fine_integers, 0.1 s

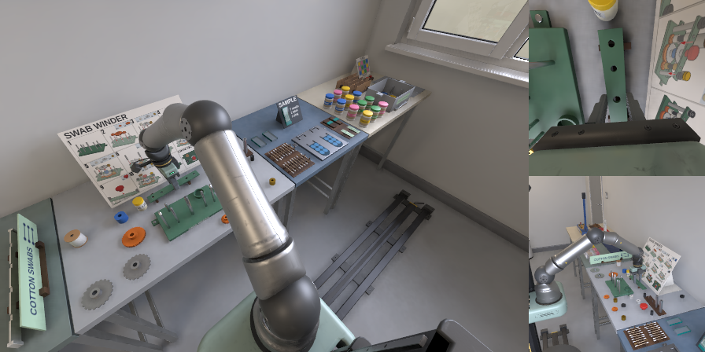R 658 27 27, 0 0 -100, 100 7 0, 34. Base. Camera -6 99 675, 53 -43 -73, -64 -77 0
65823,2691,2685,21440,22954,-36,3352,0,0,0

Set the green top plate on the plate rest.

65839,2683,2519,21439,22943,-28,2359,0,-2,0
